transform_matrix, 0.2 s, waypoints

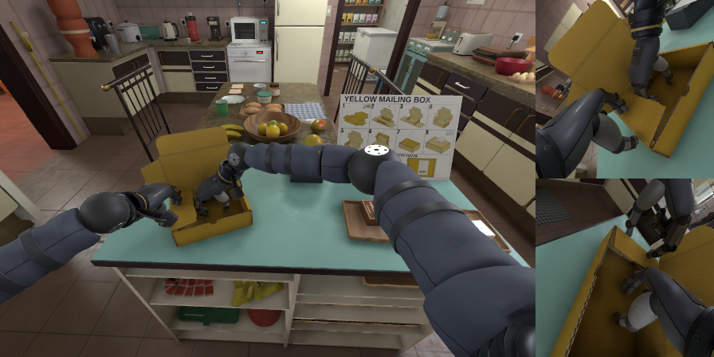R 623 -21 19, 11 -5 -99, 19 98 -3, 44, tips 15 17 124, 23 77 125, 6 76 125, -10 40 66, -21 39 60. L 600 93 78, 26 -3 -96, -86 45 -25, 51, tips 16 -13 124, 23 -79 125, 6 -79 126, -10 -40 66, -21 -39 60. Base. Head -19 40. Camera 125 -29 536, 73 -25 -64, -32 -95 0
right matrix: -0.975 0.193 0.108 0.623 0.188 0.981 -0.052 -0.021 -0.116 -0.031 -0.993 0.019; gripper: 0.044; thumb: 0.015 0.017 0.124; index: 0.023 0.077 0.125; middle: 0.006 0.076 0.125; ring: -0.010 0.040 0.066; little: -0.021 0.039 0.060
left matrix: -0.439 -0.859 0.262 0.600 -0.894 0.447 -0.031 0.093 -0.090 -0.248 -0.965 0.078; gripper: 0.051; thumb: 0.016 -0.013 0.124; index: 0.023 -0.079 0.125; middle: 0.006 -0.079 0.126; ring: -0.010 -0.040 0.066; little: -0.021 -0.039 0.060
base: 0.000 0.000 0.000
head: -0.326 0.696

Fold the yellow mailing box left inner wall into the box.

right matrix: -0.979 0.181 0.089 0.621 0.173 0.981 -0.088 -0.019 -0.103 -0.070 -0.992 0.000; gripper: 0.055; index: 0.028 0.097 0.125; middle: 0.006 0.077 0.125
left matrix: -0.639 -0.758 0.132 0.602 -0.766 0.643 -0.016 0.087 -0.073 -0.111 -0.991 0.068; thumb: 0.015 -0.014 0.124; index: 0.024 -0.080 0.125; middle: 0.006 -0.080 0.126; ring: -0.010 -0.040 0.067; little: -0.021 -0.040 0.060
base: 0.000 0.000 -0.001
